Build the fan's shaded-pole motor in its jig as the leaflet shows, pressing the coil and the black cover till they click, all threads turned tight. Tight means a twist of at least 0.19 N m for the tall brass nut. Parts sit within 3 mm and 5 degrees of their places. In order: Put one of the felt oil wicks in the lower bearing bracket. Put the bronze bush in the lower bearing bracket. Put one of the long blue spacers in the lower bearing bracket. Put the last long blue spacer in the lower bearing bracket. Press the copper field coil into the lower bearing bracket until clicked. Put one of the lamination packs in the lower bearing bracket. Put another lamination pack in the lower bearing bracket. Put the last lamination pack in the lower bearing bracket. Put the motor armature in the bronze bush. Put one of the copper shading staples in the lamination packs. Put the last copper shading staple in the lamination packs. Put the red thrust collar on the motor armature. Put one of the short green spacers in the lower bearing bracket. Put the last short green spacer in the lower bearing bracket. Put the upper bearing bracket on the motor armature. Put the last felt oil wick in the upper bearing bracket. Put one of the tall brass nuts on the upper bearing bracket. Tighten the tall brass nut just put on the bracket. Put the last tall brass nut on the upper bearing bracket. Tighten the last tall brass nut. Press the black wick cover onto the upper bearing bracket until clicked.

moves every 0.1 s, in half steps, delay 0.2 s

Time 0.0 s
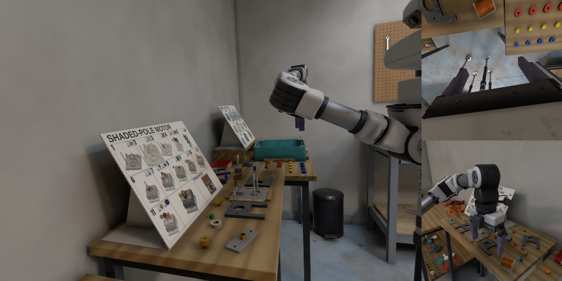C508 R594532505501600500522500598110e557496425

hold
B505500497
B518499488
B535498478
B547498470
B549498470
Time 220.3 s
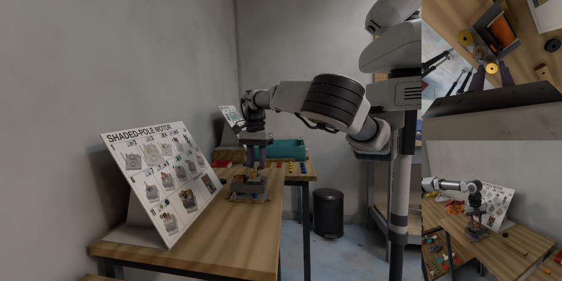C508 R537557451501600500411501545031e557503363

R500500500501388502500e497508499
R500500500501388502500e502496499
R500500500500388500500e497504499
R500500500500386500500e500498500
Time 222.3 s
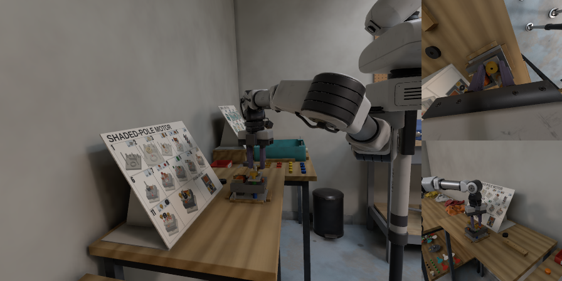C508 R537556451501600500584499445031e557502363

hold
hold
R500500500500508500500
R500500500500544500500
R500500500500584500500
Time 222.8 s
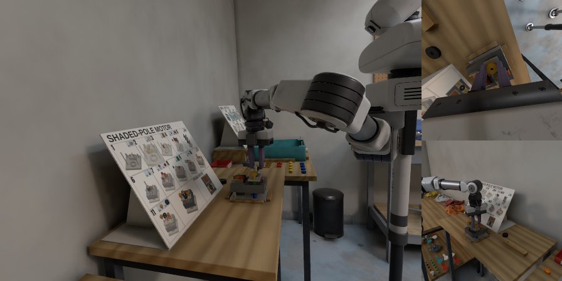C508 R537556451501600500584499445023e557502363

R499500498500606500500e476554500
R500500500500612500500
R500500500500612500500e486534502
R500500500500612500500e494516501
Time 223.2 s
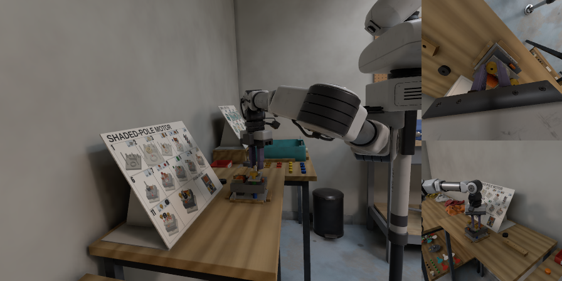C508 R537556451501600500533500405023e553511363

R498500501500612500500e500498500
R498500501500614500500e498502501
R498500501500614500500e503492501
R500500500500612500500e500502500
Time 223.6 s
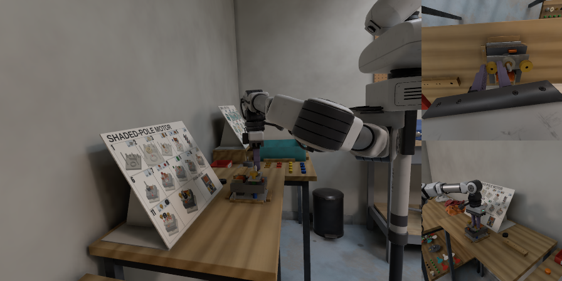C508 R537556451501600500466500406023e553513363

R500500500500612500500e503494501
R500500500500612500500e498504501
R500500500500614500500e501496502
R500500500498614501500e498500501
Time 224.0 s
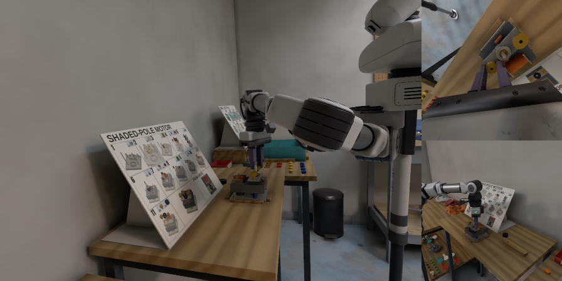C508 R537557451501600500410501456022e553513363

R501500502498614501500e501494502
R501500502500612500500e499500503
R501500502500612500500e502496499
R500500500500612500500e500500500
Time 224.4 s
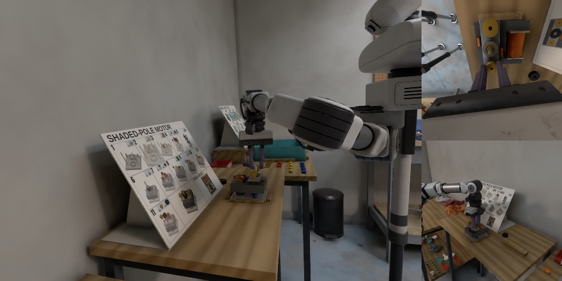C508 R537557451500600500405500532022e553512363

R500500500499614498500e502496499
R500500500499614498500e498504501
R501500502499614498500e495510502
R501500502498614501500e496504502
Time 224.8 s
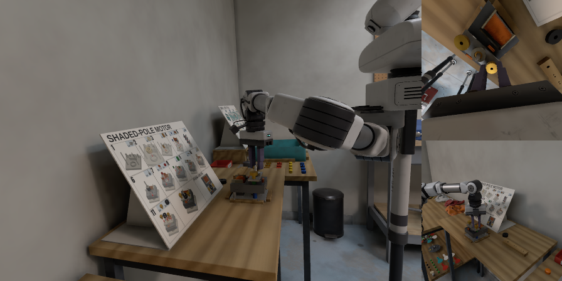C508 R537557451500600500463500593022e553512363

R500500500498614501500e496504502
R500500500498608501500e502492499
R500500500500574500500
R502500499500534500500
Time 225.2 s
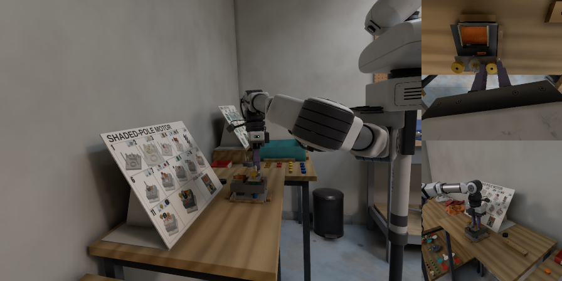C508 R537557451500600500527500596023e552513363

hold
hold
R500500500500502500510
R500500500500502500508
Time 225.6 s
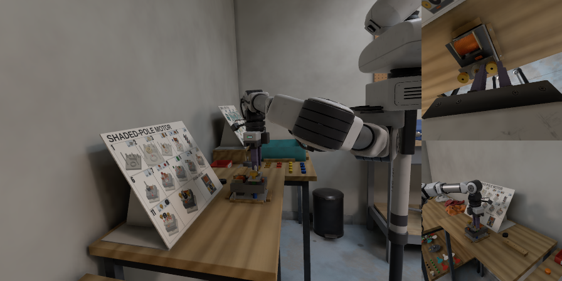C508 R537557451500600500548500588024e553513363

hold
hold
hold
hold
hold
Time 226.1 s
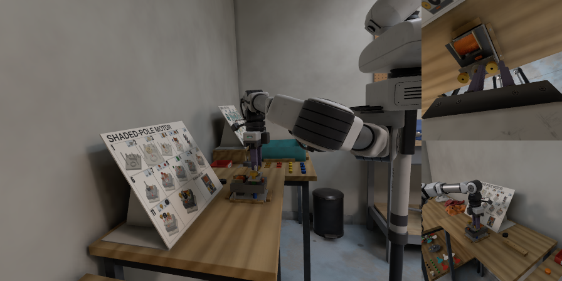C508 R537557451500600500549500587032e553513363

hold
R500486500e505484502
R498472505500498500522e501478508
R481470521500486500500e490470526
R462480543500470500500
R441496565500444500500
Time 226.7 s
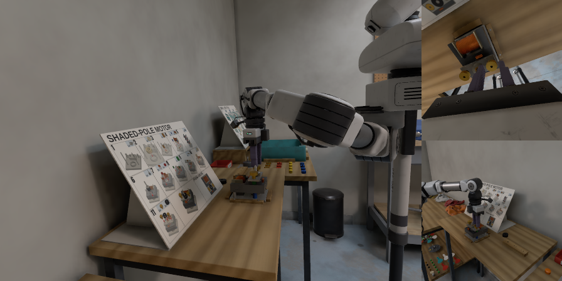C508 R535552453500600500546500589037e552509365

R430508579500424500500
R425520583500410500500
R426530581500408500500e454498584
R429540577501408502500e452524580
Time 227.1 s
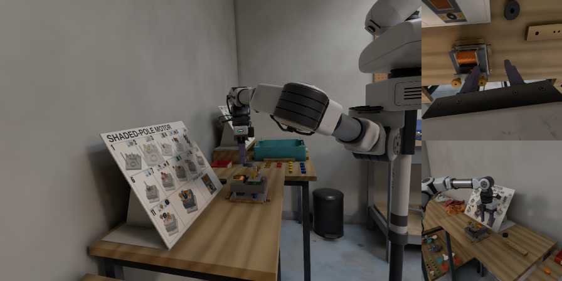C508 R521554469501600499493501600054e545503380

R434550573501412502500
R446560561501426502500
R460562544501446502500
R477554523503468501500
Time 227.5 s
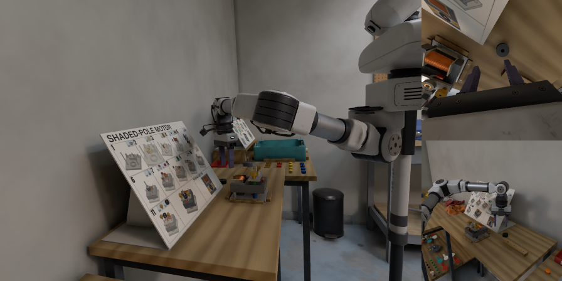C508 R509564482501600499442501581054e536506395

R487540510503484501500
R497522503
hold
hold
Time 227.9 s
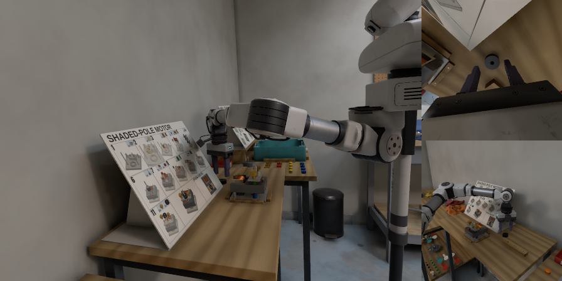C508 R507571484501600500433500575054e534510398

R500500500500500500500
hold
R500508500
R500520500
R500530500
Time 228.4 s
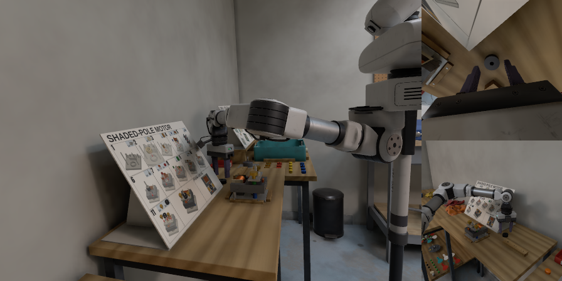C508 R507572484501600500433500575054e534510398

R500530500
R500522500
R500512500
hold
